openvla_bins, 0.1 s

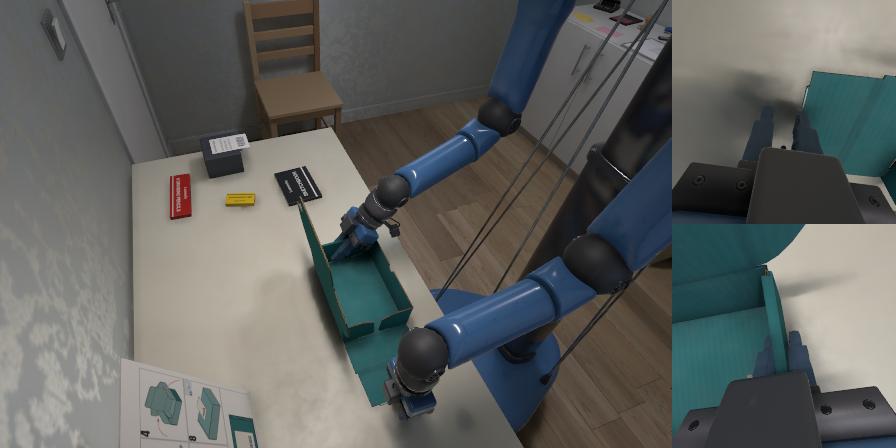R 1 74 1023, -58 67 47, -31 -71 63, 13. L 128 347 772, -1 68 74, -29 -71 64, 24. Base. Camera 825, 1 -68 -73

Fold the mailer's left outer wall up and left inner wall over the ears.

128 128 128 128 128 128 0 128 128 128 128 128 128 66 128 128 128
